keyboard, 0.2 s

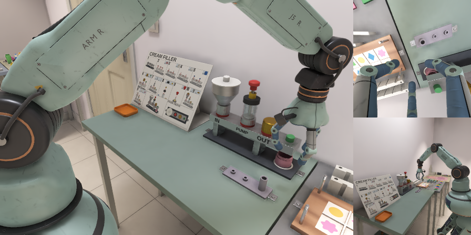R 312 359 479, 1 100 0, 7 0 100, 62, tips 0 -39 147, 34 19 147, -34 20 147. Base. Camera 519, 0 48 88, 100 0 0

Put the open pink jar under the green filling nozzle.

esc
